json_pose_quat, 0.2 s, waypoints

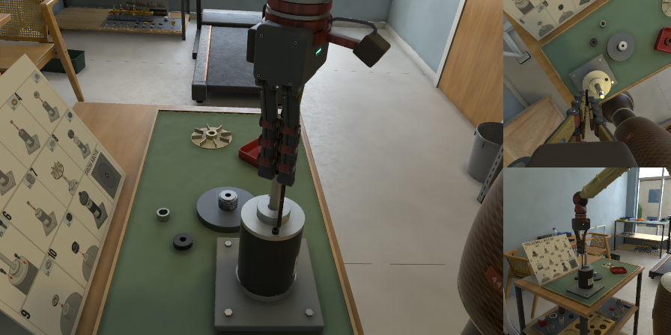R 610 -65 265, 0 0 -100, -68 -73 0, 4. Base. Camera 790 340 568, -27 -77 -57, -95 29 6
{"arm": {"position": [0.610, -0.065, 0.265], "rotation": [0.000, 0.930, -0.367, -0.001], "gripper": 0.004}, "base": [0.000, 0.000, 0.000]}

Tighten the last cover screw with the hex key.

{"arm": {"position": [0.612, -0.062, 0.265], "rotation": [-0.002, 0.994, -0.111, 0.001], "gripper": 0.000}}
